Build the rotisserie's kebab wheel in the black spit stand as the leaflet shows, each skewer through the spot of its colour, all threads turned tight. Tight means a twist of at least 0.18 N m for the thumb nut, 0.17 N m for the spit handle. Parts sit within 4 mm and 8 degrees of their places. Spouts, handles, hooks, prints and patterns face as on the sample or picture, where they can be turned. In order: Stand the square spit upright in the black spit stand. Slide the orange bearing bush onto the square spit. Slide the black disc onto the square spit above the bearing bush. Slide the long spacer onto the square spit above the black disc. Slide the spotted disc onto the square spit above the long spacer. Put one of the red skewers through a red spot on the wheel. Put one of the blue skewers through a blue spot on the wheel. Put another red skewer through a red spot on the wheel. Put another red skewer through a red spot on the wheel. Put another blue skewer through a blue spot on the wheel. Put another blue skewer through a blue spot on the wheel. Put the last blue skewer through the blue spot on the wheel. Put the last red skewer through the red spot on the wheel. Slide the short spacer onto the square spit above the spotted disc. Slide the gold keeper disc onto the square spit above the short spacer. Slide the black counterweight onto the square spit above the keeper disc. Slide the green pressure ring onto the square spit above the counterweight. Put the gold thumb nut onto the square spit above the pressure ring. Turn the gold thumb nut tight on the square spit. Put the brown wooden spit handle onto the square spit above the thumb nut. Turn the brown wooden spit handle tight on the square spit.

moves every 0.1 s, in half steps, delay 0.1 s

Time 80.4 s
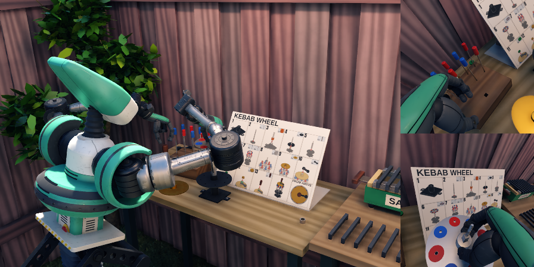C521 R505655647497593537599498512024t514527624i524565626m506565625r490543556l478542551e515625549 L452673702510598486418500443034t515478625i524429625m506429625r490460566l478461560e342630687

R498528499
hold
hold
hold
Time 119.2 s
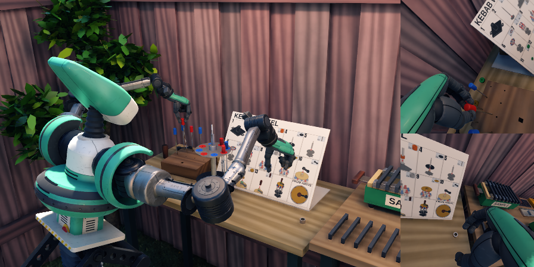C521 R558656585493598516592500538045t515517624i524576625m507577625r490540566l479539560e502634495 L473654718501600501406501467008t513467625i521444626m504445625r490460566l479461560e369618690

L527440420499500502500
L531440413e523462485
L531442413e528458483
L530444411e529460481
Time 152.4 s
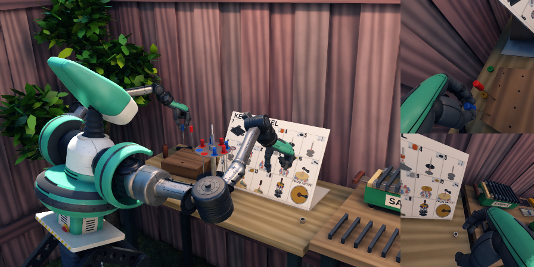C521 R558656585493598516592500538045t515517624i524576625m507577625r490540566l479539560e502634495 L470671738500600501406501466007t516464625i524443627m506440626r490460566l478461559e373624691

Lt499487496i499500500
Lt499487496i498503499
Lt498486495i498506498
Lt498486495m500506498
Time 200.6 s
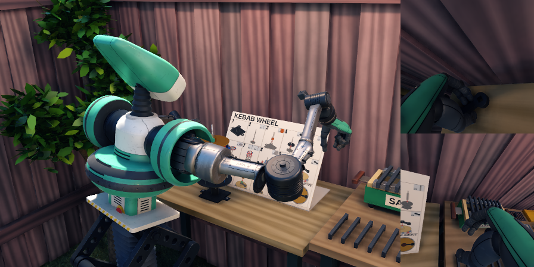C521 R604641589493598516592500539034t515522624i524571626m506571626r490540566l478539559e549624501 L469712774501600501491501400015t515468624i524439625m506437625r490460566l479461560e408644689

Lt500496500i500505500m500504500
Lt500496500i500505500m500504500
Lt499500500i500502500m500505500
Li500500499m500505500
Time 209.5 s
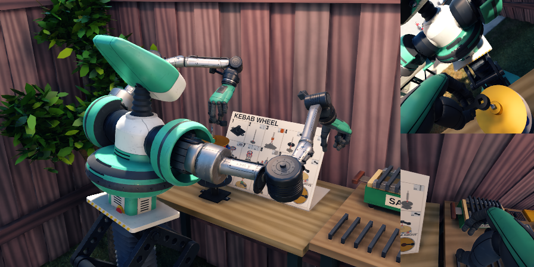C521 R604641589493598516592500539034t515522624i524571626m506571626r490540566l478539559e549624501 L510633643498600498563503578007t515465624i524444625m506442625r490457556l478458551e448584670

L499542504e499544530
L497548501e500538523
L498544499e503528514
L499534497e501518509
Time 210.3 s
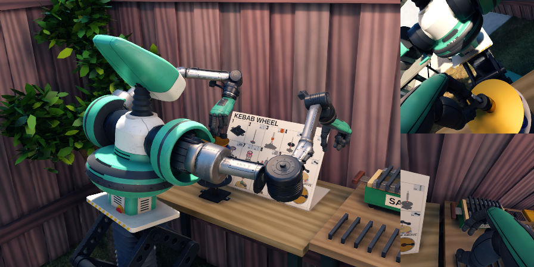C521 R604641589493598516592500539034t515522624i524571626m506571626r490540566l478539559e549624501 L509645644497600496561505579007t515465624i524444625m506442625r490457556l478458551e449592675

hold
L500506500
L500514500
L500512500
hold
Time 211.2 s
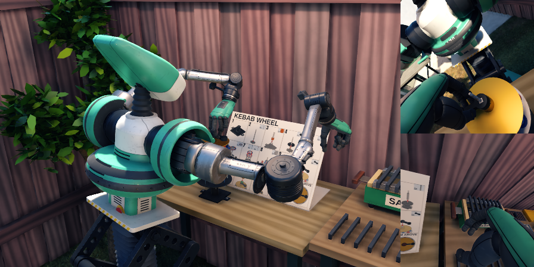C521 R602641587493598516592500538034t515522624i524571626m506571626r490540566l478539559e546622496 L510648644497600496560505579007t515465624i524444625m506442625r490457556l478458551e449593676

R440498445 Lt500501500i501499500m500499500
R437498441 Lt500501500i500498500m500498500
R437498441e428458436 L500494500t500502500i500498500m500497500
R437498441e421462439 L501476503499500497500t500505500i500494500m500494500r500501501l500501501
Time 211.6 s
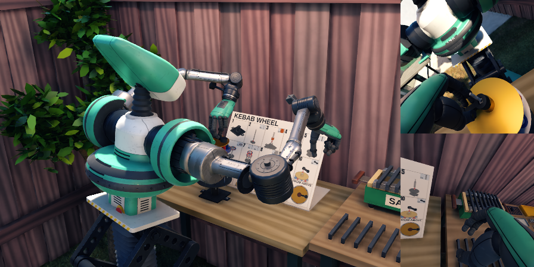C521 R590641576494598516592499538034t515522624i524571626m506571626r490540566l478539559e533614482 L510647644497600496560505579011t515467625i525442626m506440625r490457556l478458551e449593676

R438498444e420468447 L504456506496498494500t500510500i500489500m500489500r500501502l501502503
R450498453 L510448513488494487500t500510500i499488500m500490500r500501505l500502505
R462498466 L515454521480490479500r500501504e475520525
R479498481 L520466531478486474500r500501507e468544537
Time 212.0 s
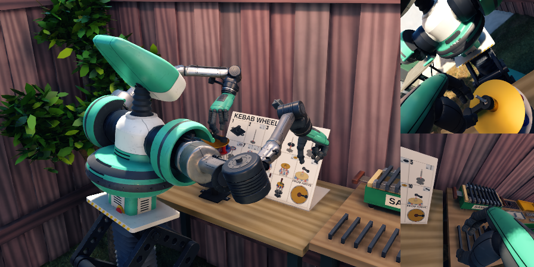C521 R579641565494598516592499538034t515522624i524571626m506571626r490540566l478539559e518608473 L511638645504599490559506581032t515477625i524430626m506429625r490459559l478461555e445593678

R493500495 L520476538477480476500r500501505l501500502e465542536
Re500498500 L514484542479474481500r500501504e464542533
L508492546481470488500l500500502e462546531
L501504548482466495500l500500502e463548529
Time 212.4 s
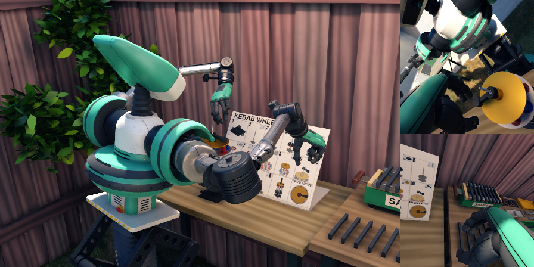C521 R577641564493598516592500539034t515522624i524571626m506571626r490540566l478539559e517608473 L516634652522595477547511588036t515479625i524428626m506428625r490460565l479461557e438603685

L498506551485464501500e459534523
L496510550488462504500e464536520
L496510550488462504500e459538518
L496512550488464504500l500500501e462538515
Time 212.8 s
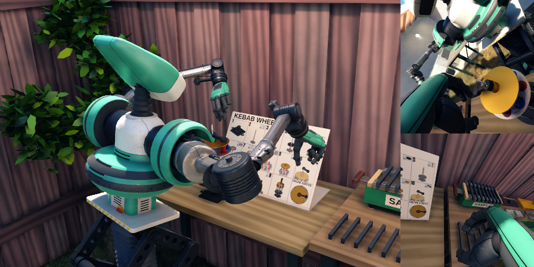C521 R577641564493598516592500539034t515522624i524571626m506571626r490540566l478539559e517608473 L516635663528592474522520595036t515479625i524428626m506428625r490460566l479461559e430611689

L495516552490464505500e465532512
L495518552492462505500
L494520549492462505500
L494524549493462508500
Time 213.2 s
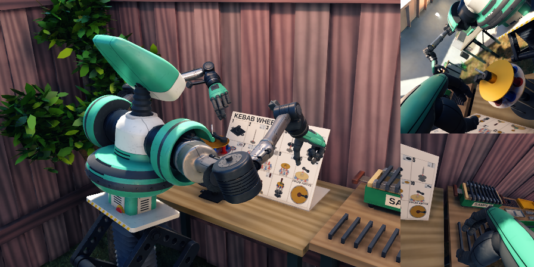C521 R577641564493598516592500539034t515522624i524571626m506571626r490540566l478539559e517608473 L515638673532591475496528596036t515479625i524428626m506428625r490460566l478461560e422616692

L495524552494464510500
L495530552495464513500
L493532551495464513500
L492534548497464514500e473500503
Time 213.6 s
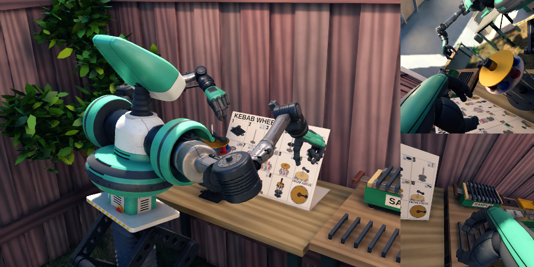C521 R577641564493598516592500539034t515522624i524571626m506571626r490540566l478539559e517608473 L514644684531593479468531590036t515479625i524428626m506428625r490460566l478461560e416618692

L492534548499464515500e476498501
L494534549499464515500e480500501
L494536549497464514500e480502501
L494538549497462514500
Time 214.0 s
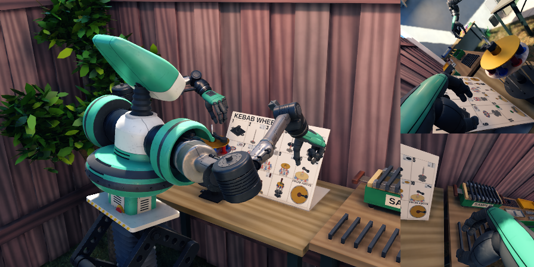C521 R577641564493598516592500539034t515522624i524571626m506571626r490540566l478539559e517608473 L512652695526595484443528577036t515479625i524428626m506428625r490460566l478461560e412618693

L496538548499462515500
L498538544499464515500
L499540542499464513500
L501540541501462513500
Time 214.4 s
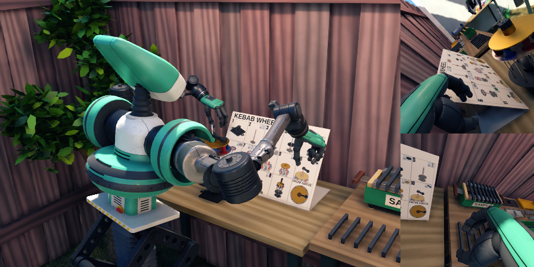C521 R577641564493598516592500539034t515522624i524571626m506571626r490540566l478539559e517608473 L511660704520597488422523559036t515479625i524428626m506428625r490460566l478461560e410619693

L501542541501462513500
L502542539502464511500
L503544537502464511500e500496500
L505544536502462511500e504494500
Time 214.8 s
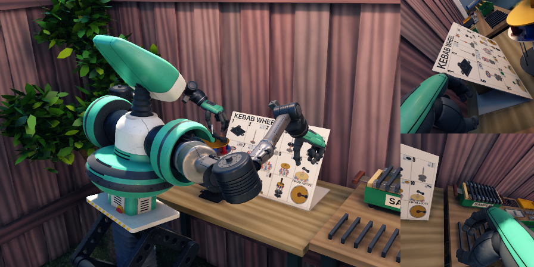C521 R577641564493598516592500539034t515522624i524571626m506571626r490540566l478539559e517608473 L512669713513599493408515536036t515479625i524428626m506428625r490460566l478461560e409620693

L508544535503462510500e506496500
L509548533503462510500e511498500
L509550531505462510500
L510546530505462510500
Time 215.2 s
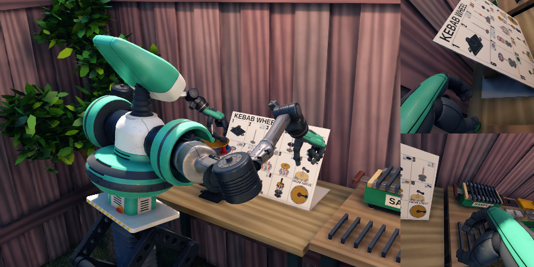C521 R577641564493598516592500539034t515522624i524571626m506571626r490540566l478539559e517608473 L513679721507600496401507509036t515479625i524428626m506428625r490460566l478461560e412619693

R500500500 L511546526505464510500
L508538523503472508500
L507526516502480505500
L503514510
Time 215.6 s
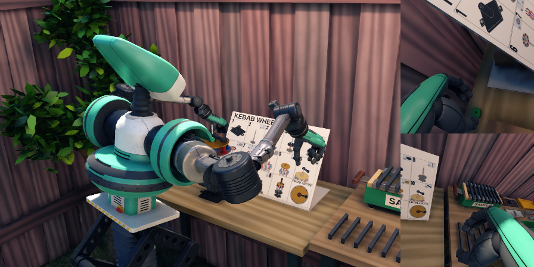C521 R577641564493598516592500539034t515522624i524571626m506571626r490540566l478539559e517608473 L515688726501600499401501487036t515479625i524428626m506428625r490460566l478461560e416619692

L501504503502496501500
L498500499
hold
hold
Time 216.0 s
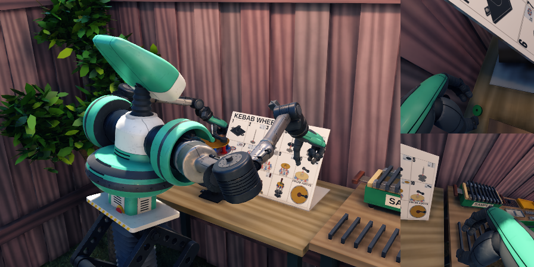C521 R577641564493598516592500539034t515522624i524571626m506571626r490540566l478539559e517608473 L515689727500600500401500483036t515479625i524428626m506428625r490460566l478461560e417619692

Lt500503500i499495501m500504498
Lt500513501i497484502m499517487
Lt500525500i494474500m499526469
Lt500528498i493474497m500523460
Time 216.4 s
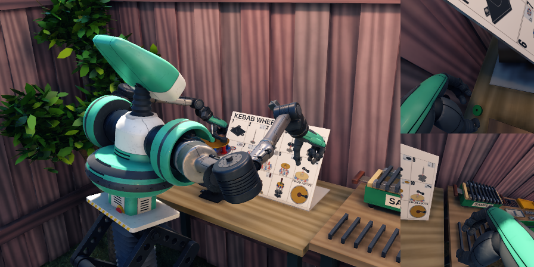C521 R577641564493598516592500539034t515522624i524571626m506571626r490540566l478539559e517608473 L515689727500600500401500483048t515492626i521412628m505446610r490460566l478461560e417618692

Lt500521497i494483496m501510469
Lm501502481
Li499497499m501500491
Lm500500495
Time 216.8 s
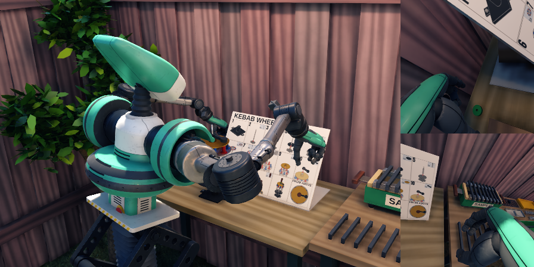C521 R577641564493598516592500539034t515522624i524571626m506571626r490540566l478539559e517608473 L515689727500600500401500483072t515512623i515395624m506456576r490460566l478461560e417618692

hold
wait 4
L501506503t500495501i500505501
L504512506t500488502i500512502
L504514506t500485501i500517498
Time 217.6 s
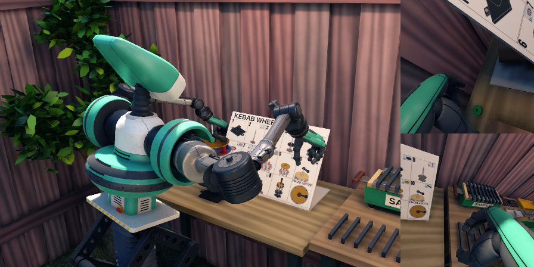C521 R577641564493598516592500539034t515522624i524571626m506571626r490540566l478539559e517608473 L515689727500600500401500483068t515510623i515398624m506456574r490460566l478461560e417619692

L503514508t500486496i500514494
L504512506500498500500t500489491i500512487
L504514506t501488484i501508487
L505518508t501493488i500503493
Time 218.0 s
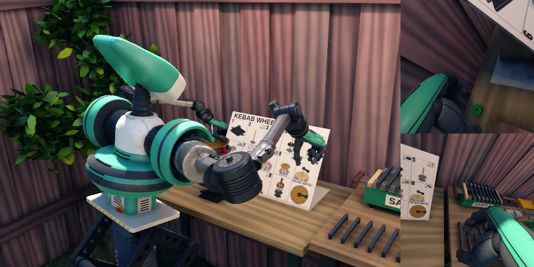C521 R577641564493598516592500539034t515522624i524571626m506571626r490540566l478539559e517608473 L516692728500600500402500483039t515491618i515418615m506456574r490460566l478461560e419621692

L506524511t500496492i500502495
L508526514500498500500t499498499i500502500l500500499e520512497
L508526514t499499498i500501497l501500500e521508495
L508524514501498498500t500500499e519514496
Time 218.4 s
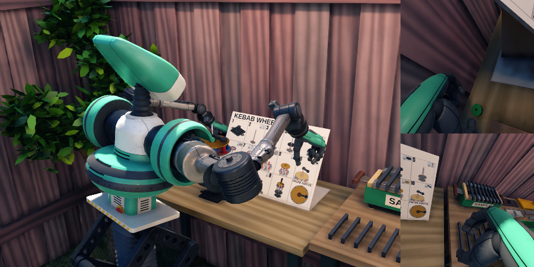C521 R577641564493598516592500539034t515522624i524571626m506571626r490540566l478539559e517608473 L517698731500600500402500482031t516485609i516422610m506456574r490460565l478461559e423624692

L506524511i500500498
L505528508500498500500
L505526508
L503526508
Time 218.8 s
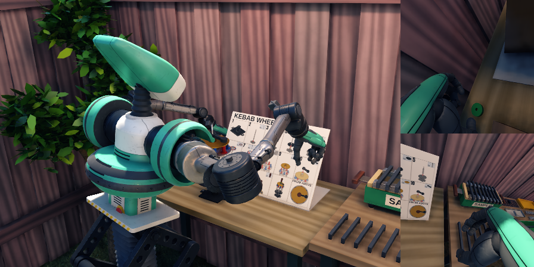C521 R577641564493598516592500539034t515522624i524571626m506571626r490540566l478539559e517608473 L519703733500600500402500481031t516485607i516422607m506456574r490460566l479461560e427628691

L502524505500498500500
L504522506
L502524505
L502520505
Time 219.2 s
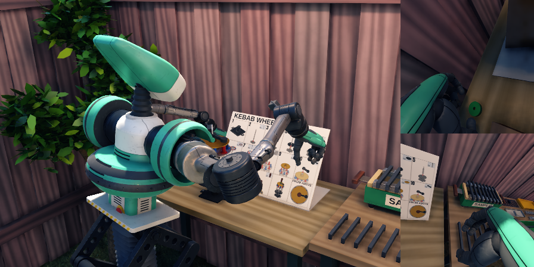C521 R577641564493598516592500539034t515522624i524571626m506571626r490540566l478539559e517608473 L520708735500600500402500480031t516485607i516422607m506456574r490460566l479461560e430632689

L501514503503498499500
L501510503
L500510500
L500510500
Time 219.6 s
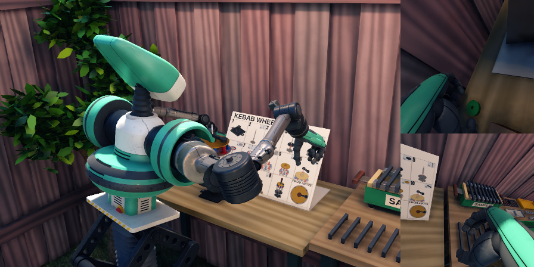C521 R577641564493598516592500539034t515522624i524571626m506571626r490540566l478539559e517608473 L520711735501600501402501479031t516485607i516422607m506456574r490460566l479461560e431634689

L500510500
L500506500
L500502500
hold
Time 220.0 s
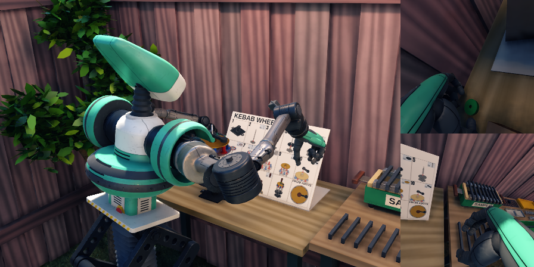C521 R577641564493598516592500539034t515522624i524571626m506571626r490540566l478539559e517608473 L520713735501600501402501479031t516485607i516422607m506456574r490460566l479461560e431635689

hold
L500516500t501495499i501505500
L502530501
L500526500i501505500
Lt500496500i500505500
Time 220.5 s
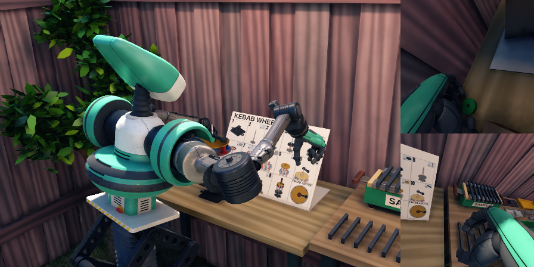C521 R577641564493598516592500539034t515522624i524571626m506571626r490540566l478539559e517608473 L520717735501600500402501479024t516481607i517426607m506456574r490460566l479461560e433638687

L500500500t500497500i500505500
Li500505500
Lt501498500i501505500
Lt501497500i501505500
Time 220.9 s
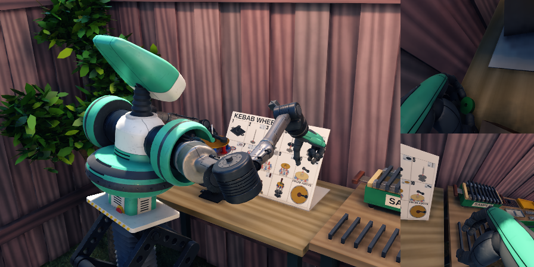C521 R577641564493598516592500539034t515522624i524571626m506571626r490540566l478539559e517608473 L520717735501600501402501479018t517477607i517432608m506456574r490460566l479461560e433638687

Lt501497500i501505500
Lt500500499i500501499
Lt500497498i500503498m500500498r500499498l500500498
Lt500494498i501505497m500500497r500500497
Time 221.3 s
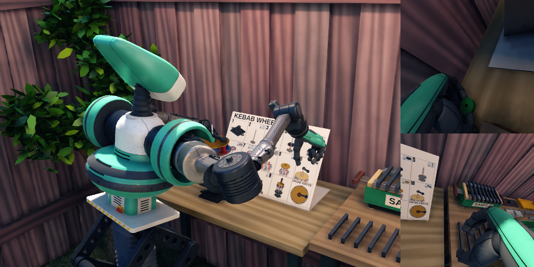C521 R577641564493598516592500539034t515522624i524571626m506571626r490540566l478539559e517608473 L520717735501600501402501479016t517477606i518434608m506456574r490460566l479461560e433638687

Lm500500497l500500497
Lt500494498i501507498m500500497r500500497
Lm500500497r500500497l501500498
L498494499m500500497l501499498
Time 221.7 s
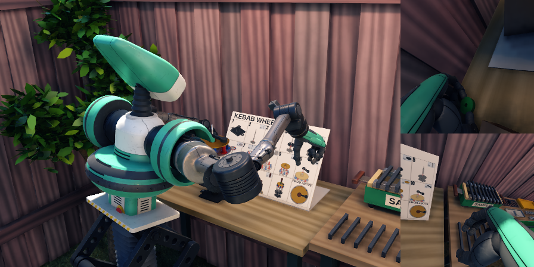C521 R577641564493598516592500539034t515522624i524571626m506571626r490540566l478539559e517608473 L520717735501600501402501479015t517475607i518434607m506456570r491460562l479461557e433638687

L498474499m500500497r500500497l500499498
L495448496500502500500
L486424486500508500500m500500497r499499497l500500498e460444521
L475408475500512500500
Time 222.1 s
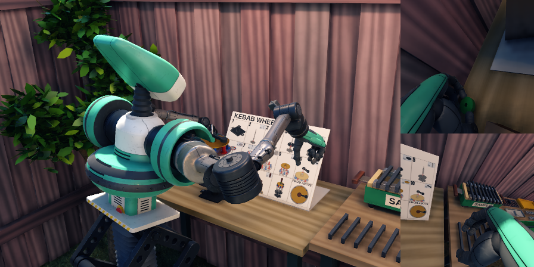C521 R577641564493598516592500539034t515522624i524571626m506571626r490540566l478539559e517608473 L520710735501600501402501480014t517474607i517434608m506456567r491460559l479460554e428631690

L471398470498514499500m501500497l500499498
L469396469497516501500
L469396469499516502500m500499498r500499499l500499498e444452506
L470396467499516502500e448452501
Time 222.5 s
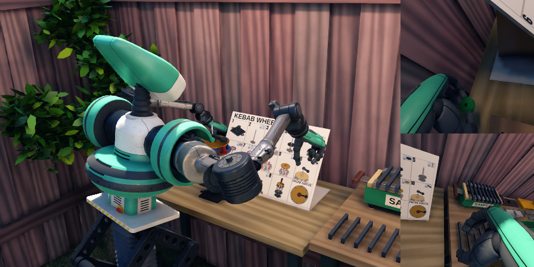C521 R577641564493598516592500539034t515522624i524571626m506571626r490540566l478539559e517608473 L514690729501600501400501490014t517474607i517434608m507456564r490459557l478459552e415620693

L471398465497516501500e453460499
L472398461498516499500r500498499e456462496
L474402451498518499500
L477404442500518500500
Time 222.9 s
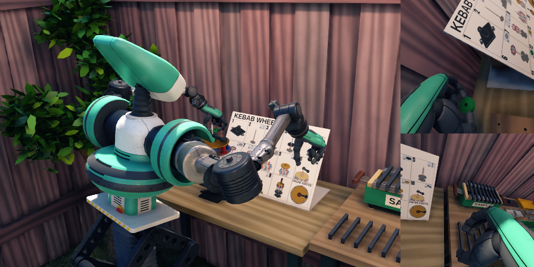C521 R577641564493598516592500539034t515522624i524571626m506571626r490540566l478539559e517607473 L508669721501600501400501501015t517474607i517434608m506455563r490458556l478458551e405612692

L479416432499518502500
L485422423499518502500
L489434412497518501500
L494444403497518501500
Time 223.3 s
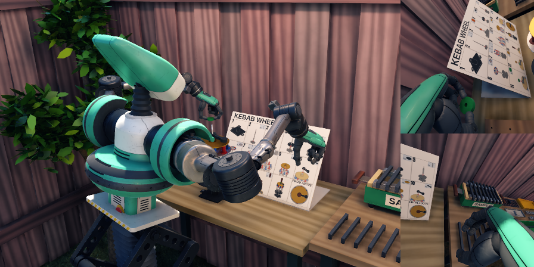C521 R577641564493598516592500539034t515522624i524571626m506571626r490540566l478539559e517607473 L504652706501600501401501514015t517474607i517434608m506455563r490457556l478458551e398608691

L498454399497518501500e490482494
L502462396499516502500e498478495
L505472393500516500500e501482496
L506472391498516499500e508480497
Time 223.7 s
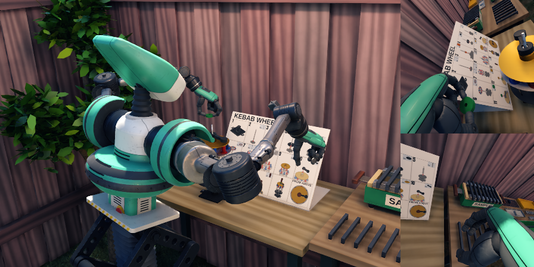C521 R577641564493598516592500539034t515522624i524571626m506571626r490540566l478539559e517608473 L503644685500600501403500525015t517474607i517434608m506455563r490457556l478458551e397604690

L506474391497516501500
L505474393499516502500
L505476393500514500500
L505478399498514499500
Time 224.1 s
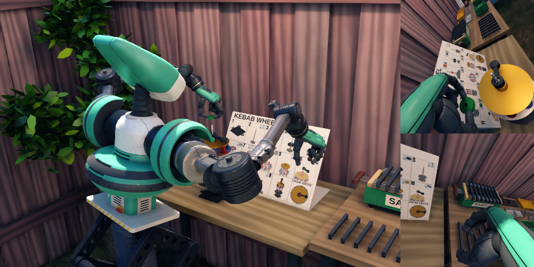C521 R577641564493598516592500539034t515522624i524571626m506571626r490540566l478539559e517608473 L504639663500600501407500536015t517474607i517434608m506455563r490457556l478458551e402600689

L504490422498512499500e523480496
L502502451498508499500
L500506478
hold
